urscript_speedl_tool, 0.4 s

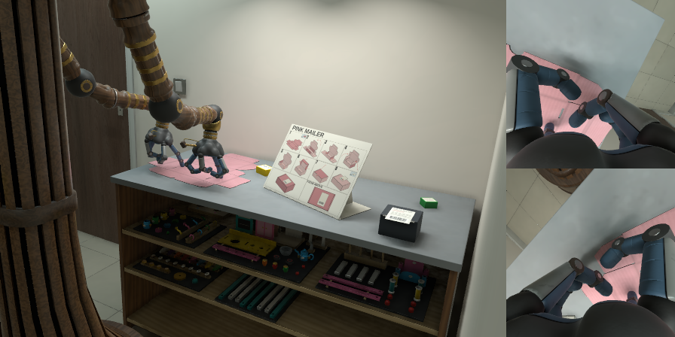R -182 595 1747, -10 97 -21, 40 23 89, 89, tips 0 35 122, 34 0 132, 0 143 159, -34 0 132. L -437 595 1952, -19 97 -13, -81 -23 -54, 89, tips 0 -34 122, 34 0 132, -1 -143 159, -34 0 132. Base. Camera 1447, 1 29 96, 100 -4 0

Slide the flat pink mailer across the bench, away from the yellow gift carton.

speedl(in_tool([0.007, -0.132, 0.035, -0.01, -0.03, -0.10]), a=5) # right
rq_move(141) # right
set_thumb([0.000, 0.000, 0.000]) # right
set_index([0.000, 0.000, 0.000]) # right
set_middle([0.005, -0.006, 0.002]) # right
set_ring([0.000, 0.000, 0.000]) # right
speedl(in_tool([0.077, 0.145, 0.036, 0.00, 0.03, -0.09]), a=5) # left
rq_move(142) # left
set_thumb([0.000, 0.000, 0.000]) # left
set_index([0.000, 0.000, 0.000]) # left
set_middle([0.005, 0.005, 0.004]) # left
set_ring([0.000, 0.000, 0.000]) # left
set_base([0.001, 0.000, 0.000])
